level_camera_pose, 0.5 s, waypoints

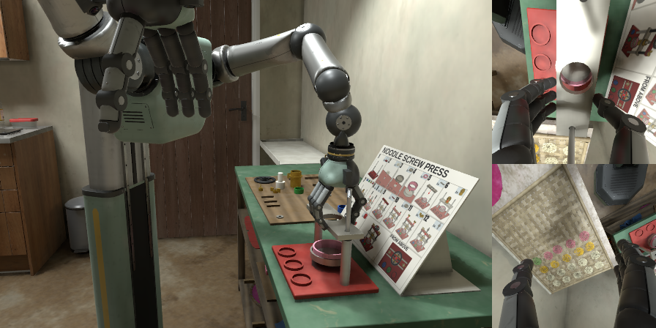R -97 29 400, 0 100 0, 33 0 94, 126, tips 0 -75 145, 23 74 147, 0 74 147, -23 74 147. L 211 321 820, -1 100 3, 99 1 13, 56, tips 0 39 145, 23 -35 147, 0 -35 147, -23 -35 146. Base. Camera 469, 0 22 98, 100 1 0
R476507350500600500533500594126t500500500i500500500m500500500r500500500 L553580455499600503599501513056t500500500i500500500m500500500r500500500 B500500500

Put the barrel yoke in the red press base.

L553582455499600503599501513071t500508500i500492500m500492500r500492500
